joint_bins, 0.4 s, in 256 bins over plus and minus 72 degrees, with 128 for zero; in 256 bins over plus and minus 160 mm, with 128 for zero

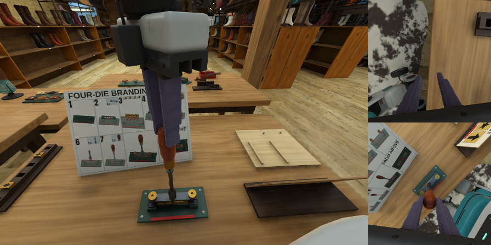R joints 142 26 -102 101 -42 94 148, 333 -81 287, 0 0 -100, -97 -24 0, 31. L joints 111 75 -97 127 102 -97 -45, 340 310 98, 0 0 -100, 99 -13 0, 38. Torso joints 240. Base. Head -24 36. Camera 150 -36 444, 74 -33 -59, -41 -91 0

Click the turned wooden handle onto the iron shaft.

127 129 127 131 126 125 129 35 128 128 128 128 128 128 128 76 128 128 128 128 128 128
